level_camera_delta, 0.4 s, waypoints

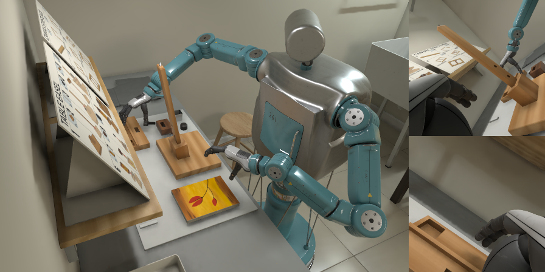R -272 821 1179, -13 94 -30, -86 -26 -43, 86, tips 15 -3 125, 21 97 125, 4 97 125. L 92 737 822, -50 82 28, 71 57 -41, 96, tips 15 12 123, 21 -106 124, 4 -106 125. Camera 895, 3 60 80, 100 -5 0

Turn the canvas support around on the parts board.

R500529500500500500486t500507500i500491500m500492500 L500500500
